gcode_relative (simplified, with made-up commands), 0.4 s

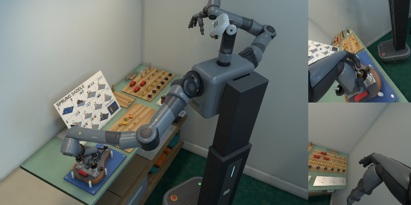R 551 -253 501, 0 0 -100, 100 0 0, 96, tips 17 -13 122, 29 106 123, 6 107 125, -18 107 121. L 172 658 128, -7 -1 -100, -49 87 3, 15, tips 18 -24 107, 26 -68 109, 6 -44 74, -13 -40 66. Base. Camera -789 953 1287, 65 -44 -62, -54 -84 3

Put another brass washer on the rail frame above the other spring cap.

T2 G91 G1 X7.8 Y-14.9 Z26.8 A0.0 B0.0 C0.0 S19.3
T2 M100 (thumb) -1.0 3.1 0.0
T2 M100 (index) -0.4 -2.9 0.0
